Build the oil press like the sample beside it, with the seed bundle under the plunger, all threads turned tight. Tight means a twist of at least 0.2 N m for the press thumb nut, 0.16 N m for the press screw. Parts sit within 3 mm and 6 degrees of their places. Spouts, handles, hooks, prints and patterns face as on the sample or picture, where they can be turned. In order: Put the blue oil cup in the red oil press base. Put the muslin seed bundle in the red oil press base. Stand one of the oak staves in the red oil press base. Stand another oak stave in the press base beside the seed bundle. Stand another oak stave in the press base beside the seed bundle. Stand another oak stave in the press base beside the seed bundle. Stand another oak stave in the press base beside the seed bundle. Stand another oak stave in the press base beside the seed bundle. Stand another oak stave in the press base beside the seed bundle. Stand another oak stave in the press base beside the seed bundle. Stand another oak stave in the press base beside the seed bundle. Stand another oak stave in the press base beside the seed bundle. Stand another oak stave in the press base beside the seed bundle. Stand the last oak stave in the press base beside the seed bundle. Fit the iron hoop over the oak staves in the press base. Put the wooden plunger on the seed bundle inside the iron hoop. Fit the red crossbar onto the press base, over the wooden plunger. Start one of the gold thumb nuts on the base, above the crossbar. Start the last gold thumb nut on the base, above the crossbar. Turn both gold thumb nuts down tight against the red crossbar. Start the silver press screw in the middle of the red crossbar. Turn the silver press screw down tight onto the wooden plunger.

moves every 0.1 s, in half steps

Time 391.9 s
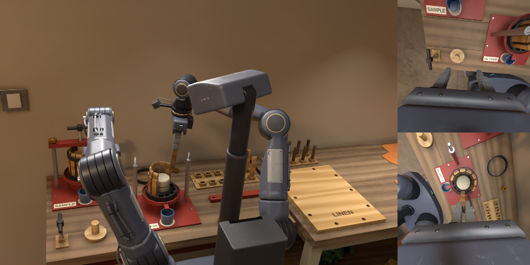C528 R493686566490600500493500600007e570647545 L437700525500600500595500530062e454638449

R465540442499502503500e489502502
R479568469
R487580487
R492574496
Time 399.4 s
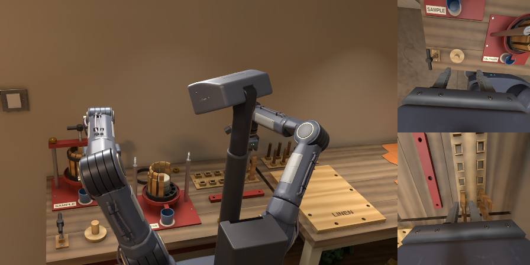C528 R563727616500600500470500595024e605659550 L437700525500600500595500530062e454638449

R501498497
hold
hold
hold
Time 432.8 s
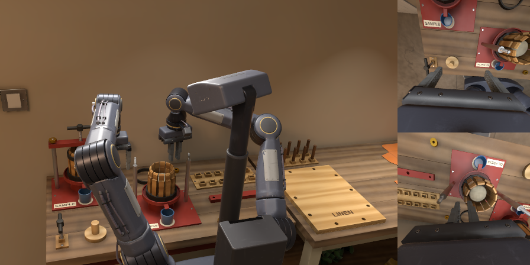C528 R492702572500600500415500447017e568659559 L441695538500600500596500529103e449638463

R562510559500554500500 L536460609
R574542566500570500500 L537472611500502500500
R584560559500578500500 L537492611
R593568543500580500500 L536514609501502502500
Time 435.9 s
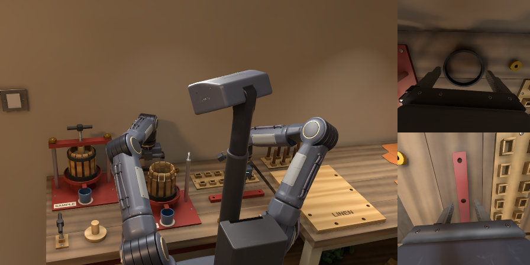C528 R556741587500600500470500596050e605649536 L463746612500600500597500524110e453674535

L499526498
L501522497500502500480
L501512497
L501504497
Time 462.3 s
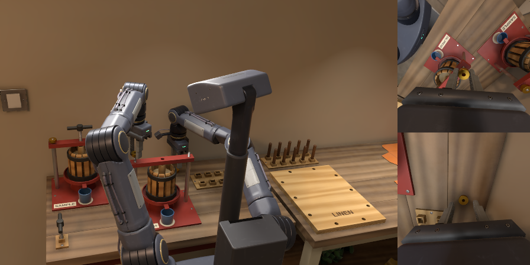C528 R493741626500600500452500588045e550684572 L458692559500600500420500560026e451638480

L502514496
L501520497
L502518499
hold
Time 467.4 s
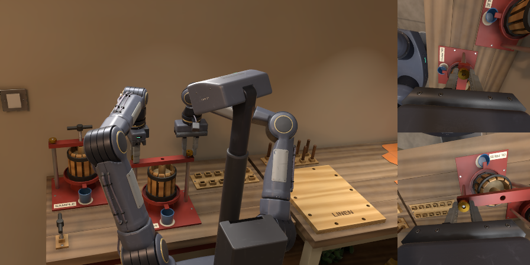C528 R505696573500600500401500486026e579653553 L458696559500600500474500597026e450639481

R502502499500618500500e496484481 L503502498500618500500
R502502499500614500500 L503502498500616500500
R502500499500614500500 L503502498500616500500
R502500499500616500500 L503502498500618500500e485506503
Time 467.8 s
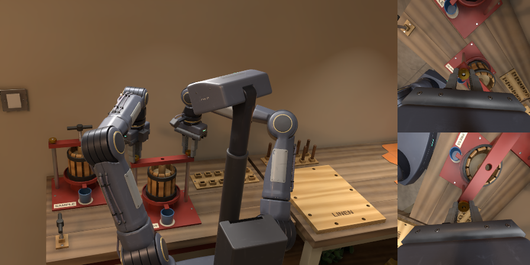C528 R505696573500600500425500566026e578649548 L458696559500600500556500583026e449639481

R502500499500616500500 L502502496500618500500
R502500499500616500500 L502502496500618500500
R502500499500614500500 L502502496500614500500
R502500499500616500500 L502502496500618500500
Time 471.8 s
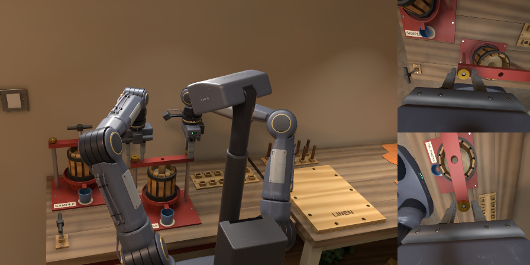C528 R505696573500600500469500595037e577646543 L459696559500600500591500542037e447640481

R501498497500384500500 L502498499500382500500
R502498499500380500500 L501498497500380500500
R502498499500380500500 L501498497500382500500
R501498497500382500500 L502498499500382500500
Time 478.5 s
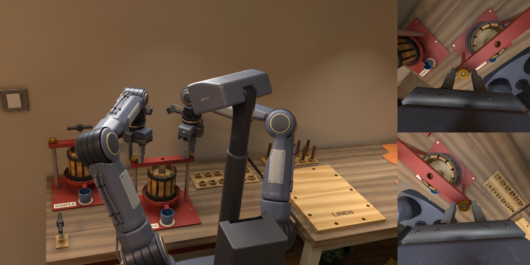C528 R505696573500600500532500595037e576644540 L458696558500600500592500462038e445641481

R502498499500382500500e509516523 L502498499500390500500
R502500499501382502500 L502498499500392500500
R501500497500382500500 L502500499500390500500
R502498496500382500500 L501500497500390500500
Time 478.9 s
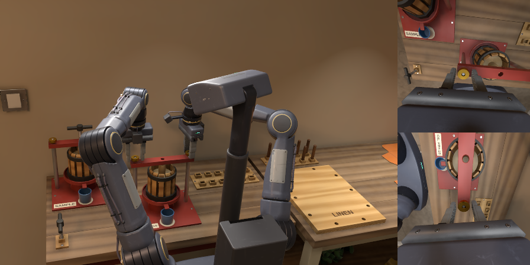C528 R505696573500600500447500585037e577647545 L459697559500600500591500541038e447640481

R502498499500382500500 L501498497500390500500
R502500499500382500500e506520527 L502498499500392500500
R502500499500382500500 L502498499500390500500
R502500499500382500500 L501500497500390500500
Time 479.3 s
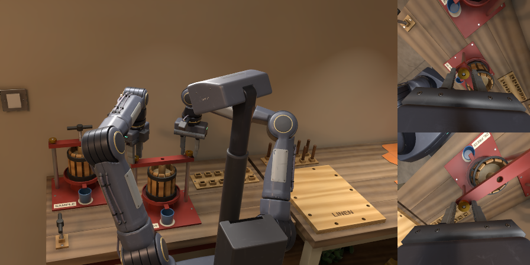C528 R505696573500600500403500524037e579651550 L459696559500600500542500591038e449639481

R501498497501384502500 L501498497500392500500
R501498497500384500500 L502498499500392500500
R502498499500388500500e500526529 L502498499500396500500
R501500497500410500500 L501500497500416500500
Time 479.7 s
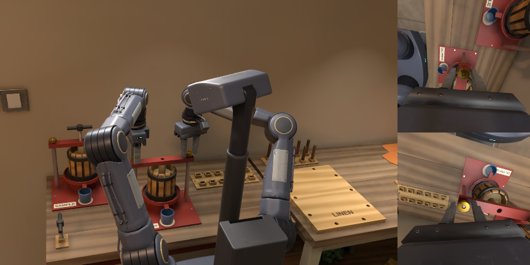C528 R505696573500600500424500435037e579655555 L459696559500600500456500590038e451639481

R502500499500434500463 L501500497501438502463
R501498497500462500500 L501498497501466502500
L502498499500490500500
hold
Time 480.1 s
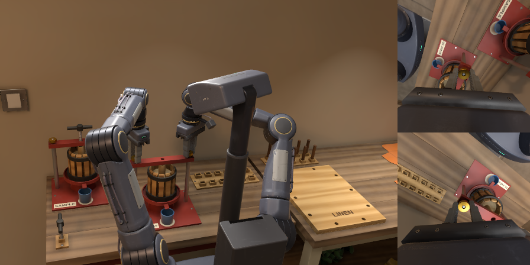C528 R505696573500600500441500419025e579657557 L458696559500600500438500578026e451638480

hold
hold
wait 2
R502500499500550500500 L503500498500546500500
R502500499500598500500 L503500498500592500500e487504502
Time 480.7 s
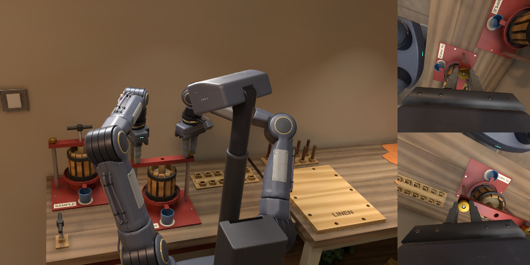C528 R505696573500600500430500429024e579656556 L458696559500600500449500586026e451639480

R502500499500614500500 L503500498500608500500
R502500499500616500500 L502500496500608500500
R502500499500616500500e496484481 L503500498500608500500
R502500499500618500500 L503500498500610500500
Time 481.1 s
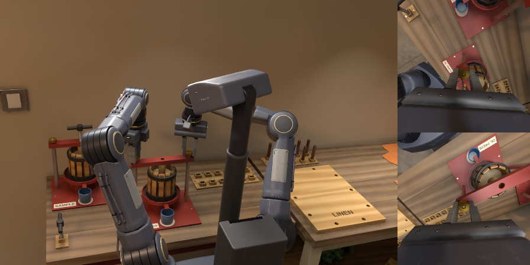C528 R505696573500600500402500518024e579651551 L458697559500600500536500593026e449639481

R502500499500616500500 L503500498500610500500
R502500499500616500500 L503500498500610500500
R502500499500618500500 L503500498500610500500
R502500499500618500500 L503500498500610500500
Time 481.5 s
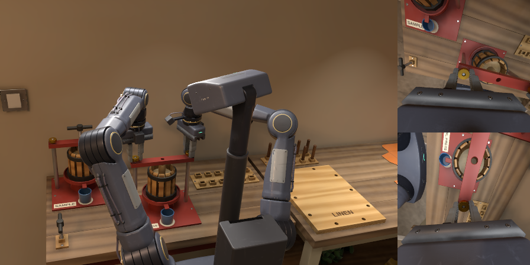C528 R505696573500600500452500588024e578647545 L458697559500600501593500538026e447640481

R503500498500618500500 L503500498500612500500
R503500498500616500500e493492486 L503500498500610500500
R503500498500618500500 L503500498500612500500
R503500498500616500500 L502500496498610501500
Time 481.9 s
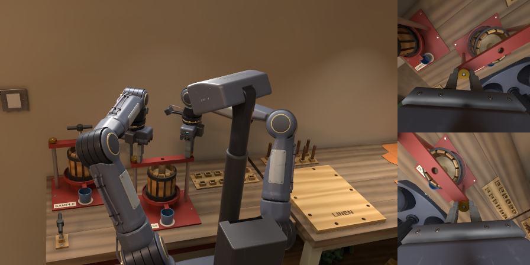C528 R505696573500600500526500596024e577645541 L458697559500600500594500467026e445641481

R503500498499616498500 L502500496500608500500
R503500498500620500500 L503500498500610500500
R503500498500616500500 L503500498500608500500
R503500498500618500500 L503500498500610500500
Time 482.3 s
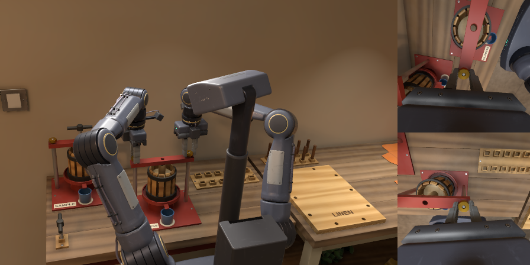C528 R505696573500600500595500531024e575643537 L458697559500600500531500405026e444642482

R502500496500616500500 L503500498500608500500e483508507
R502500496500614500500 L503500498500608500500
R502500496500616500500 L503500498500608500500
R502500496500616500500e493496493 L503500498500608500500
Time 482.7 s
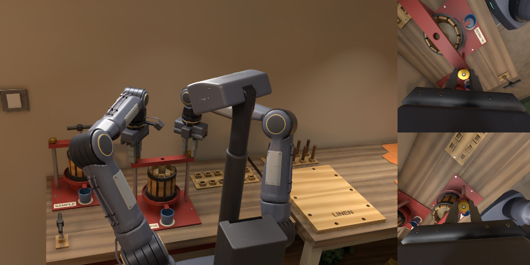C528 R505696573500600500585500447024e573641533 L458697559500600500452500412026e441643482

R502500496500616500500 L503500498500608500500
R501500497500614500500 L503500498500606500500
R501500497500592500500 L503500498500586500500
R501500497500566500500 L503500498500562500500
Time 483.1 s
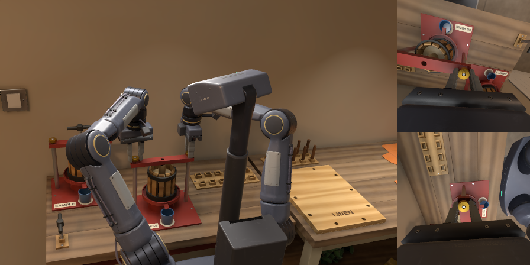C528 R505697573500600500530500405024e571640531 L458697559500600500409500459026e439644483

R501500497500534500500 L503498498500534500500
R501500497500512500500
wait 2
R501500497500498500513 L503498498500500500511
hold
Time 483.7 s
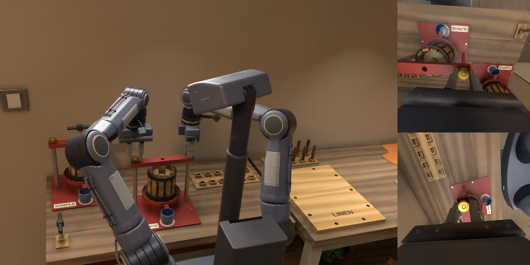C528 R505697573500600500515500401024e571639530 L458697559500600500404500473026e438645483

hold
hold
hold
L501500497
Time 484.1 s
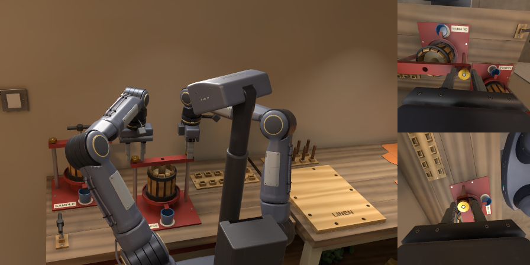C528 R505697573500600500516500401037e571639530 L459697558500600500404500473037e438645483

R502498499500492500500 L501500497500492500500
R502498499500452500500 L501498497500454500500
R502500499500408500500 L502498499500414500500
R503500498500386500500 L502498499500394500500
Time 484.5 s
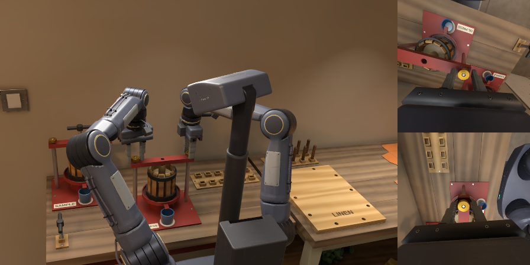C528 R505697573500600500539500408037e571640532 L459697558500600500412500452037e439644483

R503498498500382500500 L502498499500390500500
R502498499500384500500 L502498499500392500500
R502500499500384500500 L502500499500392500500
R502500499498380501500e510512522 L501500497500388500500
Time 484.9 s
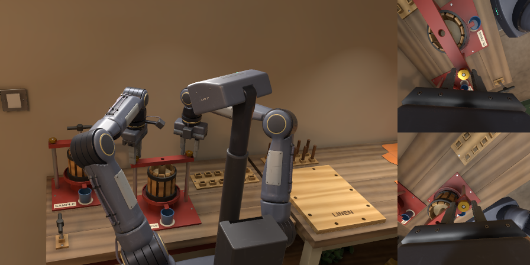C528 R505697573500600500598500481037e573641534 L459697559500600500484500401037e442642482

R502498499500382500500 L501498497500390500500
R502498499500382500500 L502498499500390500500
R501498497500384500500 L502498499500392500500
R502500499500384500500 L502498499498392501500
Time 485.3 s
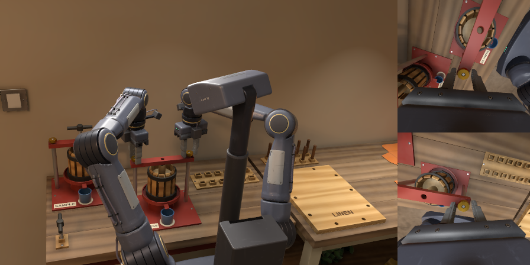C528 R505697573500600500583500555037e575643538 L459697558501600500554500416037e444641481

R502500499500382500500 L502498499498392501500
R502500499500382500500 L502500499500390500500
R501498497500382500500e508514526 L501500497501390502500
R501498497500382500500 L501498497500392500500
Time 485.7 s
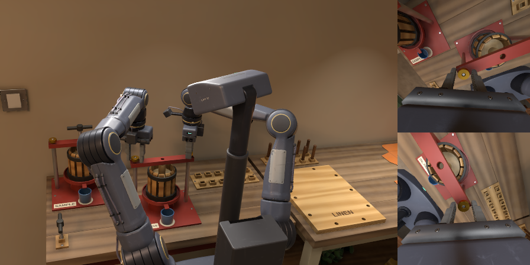C528 R505697573500600500510500599037e577646543 L459697559500600500598500482037e446640481

R502500499500384500500 L502498499500392500500
R502500499500384500500 L502498499500392500500
R502498499500384500500 L501498497500392500500e502500499
R501498497500384500500 L501500497500392500500
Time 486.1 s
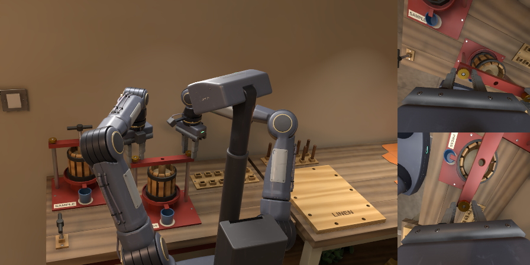C528 R505697573500600500423500564037e578649547 L459697559500600500575500566037e448640481

R501498497500382500500 L501500497500390500500
R502500499500384500500e505522528 L502498499500392500500
R501500497501384502500 L502498499500392500500
R502500499500384500500 L502500499500392500500
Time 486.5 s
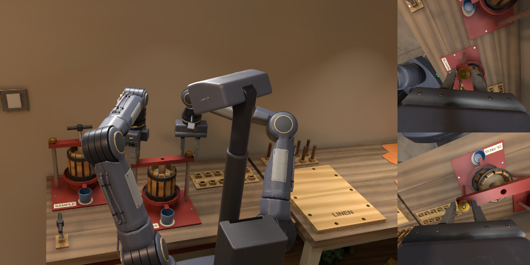C528 R505697573500600500400500492037e579653552 L458697559500600500513500599037e449639481

R501498497500384500500 L501498497501394502500
R501498497500406500500 L501498497501412502500
R502498499500434500463e501518519 L502498499500438500463
R502500499500464500500 L502498499500466500500
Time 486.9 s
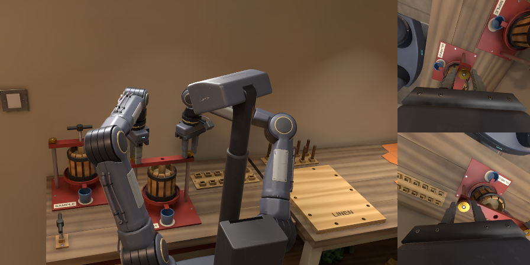C528 R505697573500600500437500422037e579657557 L459697558500600500442500581037e451638480

R502500499
hold
R501498497500500500500
hold
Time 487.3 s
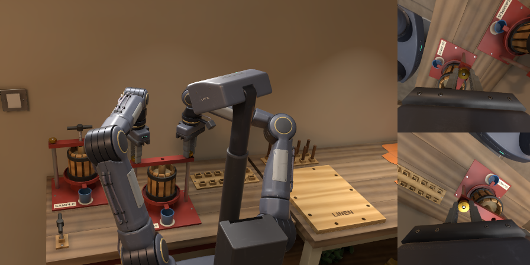C528 R505697573500600500441500419025e579657557 L459697559500600500438500578026e451638481

hold
hold
R502498499500546500500 L502500496500550500500
R502498499500592500500 L502500496500598500500
R502498499500610500500 L501500497500618500500
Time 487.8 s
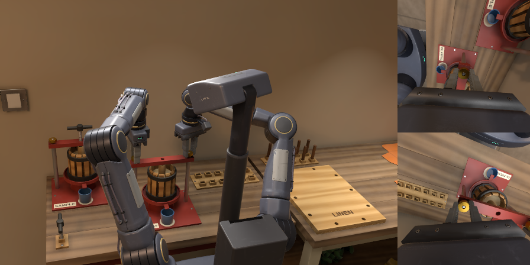C528 R505697573500600500424500434024e579655555 L459697559500600500459500591026e450639480

R502498499500610500500 L501500497500620500500
R502498499500608500500e496486481 L501500497500618500500
R502498499500608500500 L501500497500616500500
R502498499500608500500 L501500497500616500500
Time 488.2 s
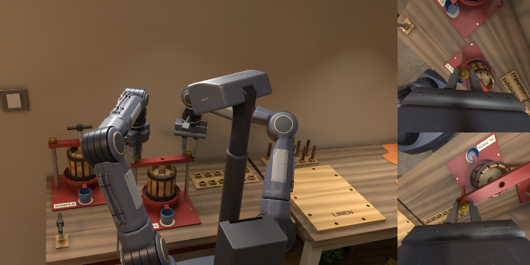C528 R505697573500600500402500521024e579651550 L459697558500600500555500584026e448640480

R502498499500608500500 L502500499500616500500
R502498499500610500500 L502500499500620500500
R502498499500608500500 L502500499500618500500
R503498498500610500500 L502500499500620500500
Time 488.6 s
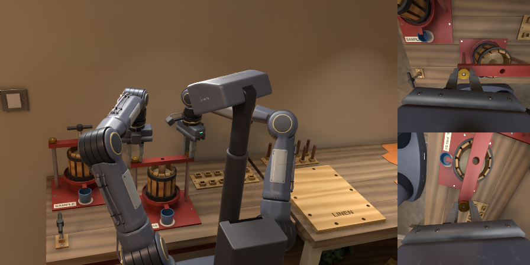C528 R505697573500600500448500585024e578647545 L458697558500600500599500511026e447640481

R503498498500610500500 L502500499500620500500e485508506
R503498498500608500500 L502500499500618500500
R503498498500610500500e493492490 L503500498500618500500
R503498498500612500500 L503500498500620500500
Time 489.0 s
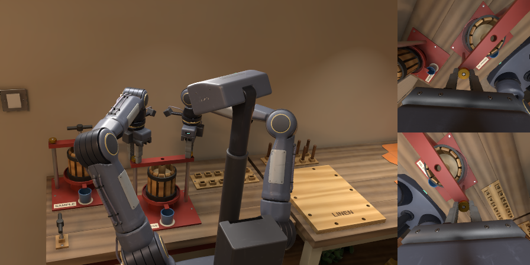C528 R505697573500600500528500596024e577645541 L458697558500600500571500430026e444641481

R503498498500608500500 L503500498500618500500
R503498498500608500500 L503500498500618500500
R503498498500610500500 L503500498500620500500
R503498498500608500500 L503500498500616500500
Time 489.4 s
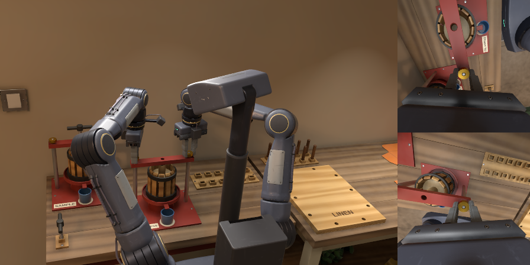C528 R505697573500600500589500546024e575643537 L458697559500600500491500400026e442642482

R502498496500610500500 L503500498500620500500
R502498496500610500500 L505500497500620500500
R502498496500604500500 L505500497500614500500e483512507
R502498496500584500500 L504500495500592500500
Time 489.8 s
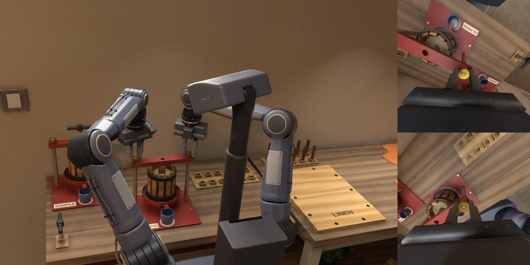C528 R505697573500600500594500467024e573641534 L458697559500600500417500444026e439644483

R502498496500560500500 L502500496500566500500
R501498497500534500500 L502500496500536500500
L502500496500514500500
hold
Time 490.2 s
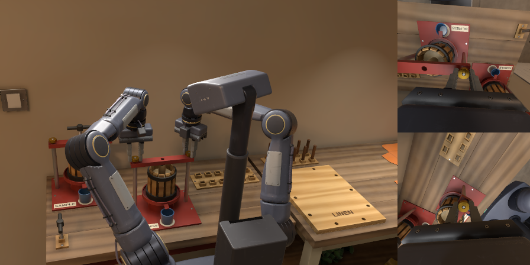C528 R505697573500600500581500441024e572641533 L458697559500600500404500473026e438645483

hold
R502498496500500500513 L502500496500498500512
hold
hold
hold
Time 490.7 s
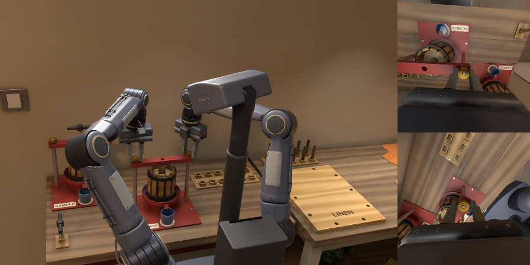C528 R505697573500600500581500441037e572641533 L458697559500600500404500473029e438645483

R502500499
L502498499
R501500502500492500500 L502498499500492500500
R502498499500458500500 L502498499500452500500
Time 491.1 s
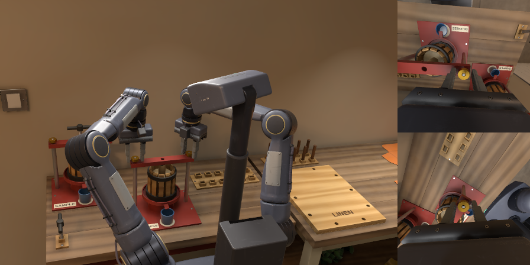C528 R505697573500600500581500441037e572641533 L458697558500600500404500472037e438645483

R502498499500420500500 L503498498500408500500
R502498499500402500500 L503498498500386500500
R501500497500402500500e509508520 L502498499500384500500
R501500497500400500500 L502498499500382500500
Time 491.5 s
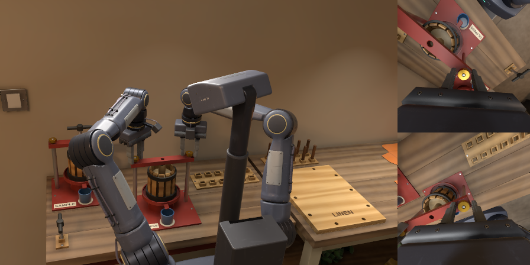C528 R505697573500600500600500496037e574642536 L459697558500600500443500418038e441643482

R502498499500402500500 L501500497500384500500
R503498498500398500500 L501500497500380500500
R503500498500400500500 L502498499500384500500
R501500497500400500500 L502498499500386500500
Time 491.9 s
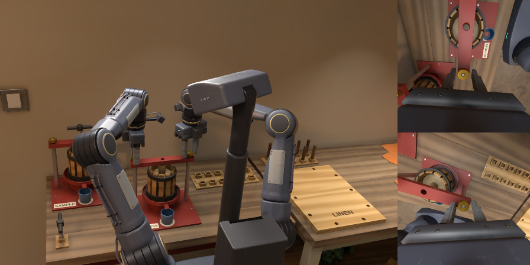C528 R505697573500600500569500572037e576643539 L459697558500600500537500407038e443642482

R501498497500400500500 L501498497500384500500
R502498499500400500500 L501498497500382500500
R502498499500398500500 L502498499500380500500
R502500499500402500500e506514523 L502500499500384500500
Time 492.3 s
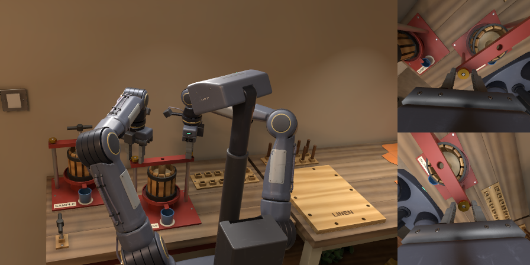C528 R505697573500600500510500599037e577645542 L459697558500600500591500459038e446641481

R501500497500402500500 L501500497500384500500
R502500499500400500500 L501498497500384500500
R501498497500398500500 L502498499500382500500
R502498499500398500500 L502498499500382500500
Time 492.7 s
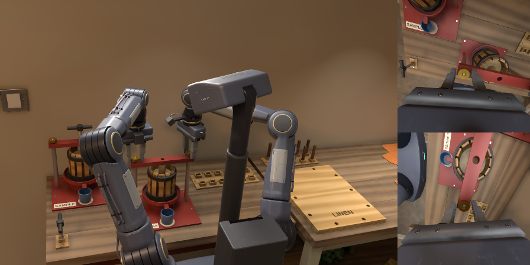C528 R505697573500600500440500580037e578648546 L459697558500600500590500544038e448640481

R502498499500400500500 L502500499500384500500
R502500499500402500500e504518524 L501498497500384500500
R501500497500400500500 L501498497500380500500
R501500497501400502500 L502498499500384500500
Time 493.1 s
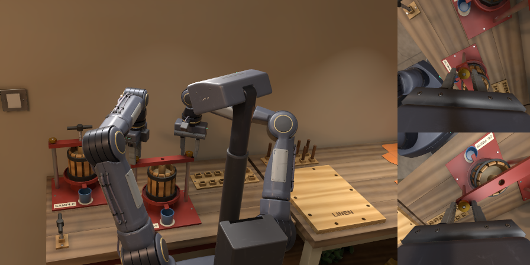C528 R505697573500600500400500507037e579652551 L459697558500600500512500599038e450639481

R501498497501400502500 L502498499500384500500
R502498499500400500500 L502500499500382500500e501500502
R502498499500404500500 L501500497501388502500
R502500499500422500500e499522523 L501500497501408502500
